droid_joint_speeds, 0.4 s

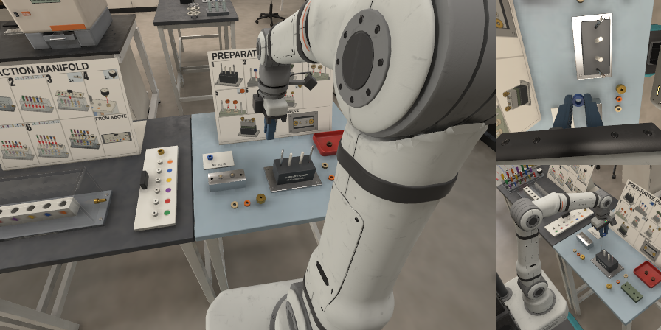R joints -2 6 110 0 64 -90, 491 12 1005, 1 0 -100, -100 -4 -1, 18. Torso joints 393. Camera 2 139 1423, 67 -9 -74, -14 -99 0

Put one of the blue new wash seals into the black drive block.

[0.45, -0.16, 0.18, 0.00, -0.02, -0.45, 0.88, 0.000]
